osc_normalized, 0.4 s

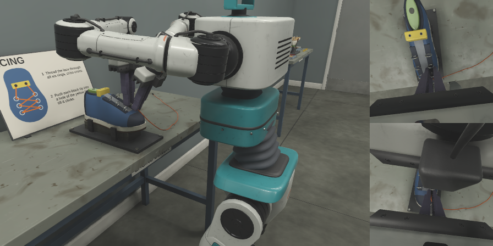R 405 63 980, 49 -1 -87, -2 -100 -1, 6. L 441 63 994, 2 0 -100, -2 -100 0, 13. Base. Camera -227 812 1301, 46 -81 -37, -86 -50 1

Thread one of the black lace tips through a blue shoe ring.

[0.000, 0.000, 0.000, 0.000, 0.000, 0.000, 1.00, -0.002, -0.002, -0.003, 0.000, 0.000, 0.000, 1.00, 0.000, 0.000, 0.000]
